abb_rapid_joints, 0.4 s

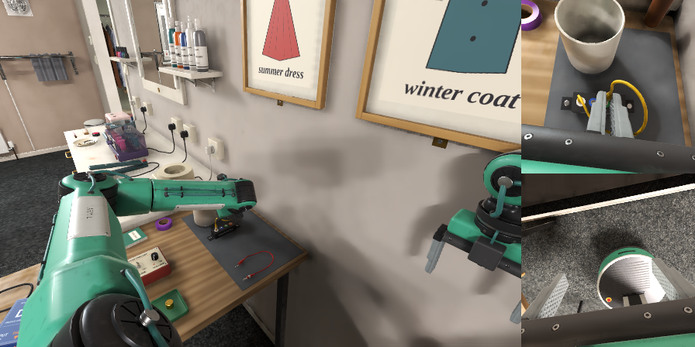R joints 111 3 -102 80 -68 84 -106, 570 98 267, 0 0 -100, 0 -100 0, 110. L joints 41 86 -57 95 43 -80 103, 480 750 80, 7 66 -75, 99 -10 0, 7. Torso joints 533. Camera 111 76 632, 55 70 -45, 79 -62 0
T_ROB_R: MoveAbsJ [110.8,3.3,-101.6,80.5,-67.7,83.8,-106.1], vmax, fine, tool0;
T_ROB_R: g_MoveTo 110.0;
T_ROB_L: MoveAbsJ [40.9,85.8,-57.3,95.3,43.0,-80.1,103.1], vmax, fine, tool0;
T_ROB_L: g_MoveTo 6.6;
Set_torso [532.5];

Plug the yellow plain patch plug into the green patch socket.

T_ROB_L: MoveAbsJ [40.0,85.0,-57.9,94.7,41.8,-79.0,104.4], vmax, fine, tool0;
T_ROB_L: g_MoveTo 0.0;
